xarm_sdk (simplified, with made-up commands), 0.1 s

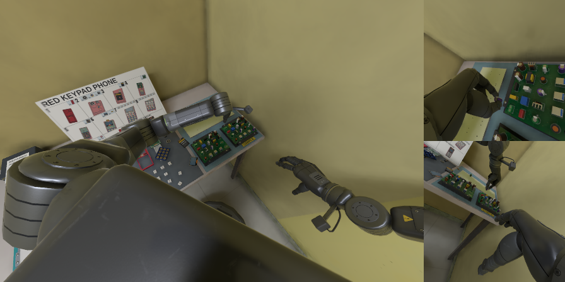R 330 -148 905, 19 23 -95, 63 72 30, 96, tips 15 -12 123, 21 106 124, 4 106 125, -13 107 122, -28 104 102. L 518 179 873, 1 0 -100, -96 -27 0, 0, tips 15 -35 124, 16 -57 125, 7 -44 66, -10 -41 58, -22 -41 53. Base. Head 26 57. Camera 59 30 1424, 48 24 -85, 44 -90 -1
right.set_servo_cartesian([330.1, -147.9, 904.8, 162.6, -0.2, 138.9])
right.set_gripper_position(850)
right.move_thumb(15.0, -12.0, 123.1)
right.move_index(21.1, 105.7, 124.2)
right.move_middle(4.0, 106.3, 125.3)
right.move_ring(-12.5, 106.7, 121.6)
right.move_little(-28.1, 104.4, 102.2)
left.set_servo_cartesian([518.4, 179.4, 872.5, -179.7, -0.2, -74.5])
left.set_gripper_position(4)
left.move_thumb(14.9, -35.1, 124.2)
left.move_index(16.0, -57.1, 125.3)
left.move_middle(6.7, -43.8, 66.0)
left.move_ring(-9.7, -40.5, 57.9)
left.move_little(-21.6, -40.5, 52.9)
base.move(0.0, 0.0, 0.0)
head.move(25.8, 57.2)

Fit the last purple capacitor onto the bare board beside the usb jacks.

right.set_servo_cartesian([330.1, -148.0, 904.8, 162.7, -0.2, 138.9])
right.move_ring(-12.6, 106.7, 121.6)
left.set_servo_cartesian([455.5, 149.5, 869.7, -180.0, 0.0, -74.5])
left.set_gripper_position(0)
left.move_thumb(16.0, -45.5, 120.4)
left.move_index(17.8, -46.0, 121.5)
left.move_middle(6.7, -43.8, 64.0)
left.move_ring(-9.8, -40.8, 57.2)
left.move_little(-21.4, -41.1, 51.6)
